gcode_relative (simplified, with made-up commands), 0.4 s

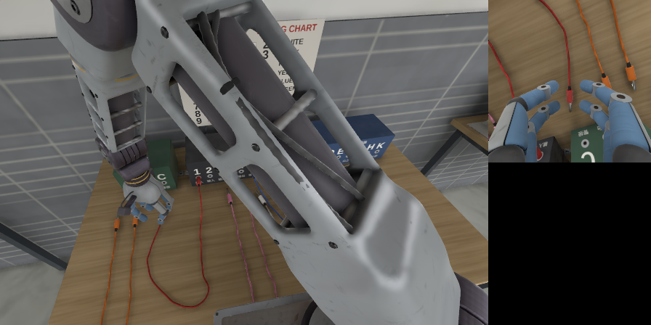R 623 375 67, -6 2 -100, 32 95 0, 32, tips 19 -24 147, 18 24 147, -18 24 147, -18 -24 147. Base. Head -10 47. Camera 251 176 637, 67 -12 -73, -17 -99 0

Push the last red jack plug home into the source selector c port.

G91 G1 X4.8 Y-1.7 Z-18.1 A0.4 B-0.6 C0.5 S26.9
M100 (thumb) 0.0 2.4 0.0
M100 (index) 0.0 -1.2 0.0
M100 (middle) 0.0 -1.8 -0.1
M100 (ring) 0.0 1.6 -0.1
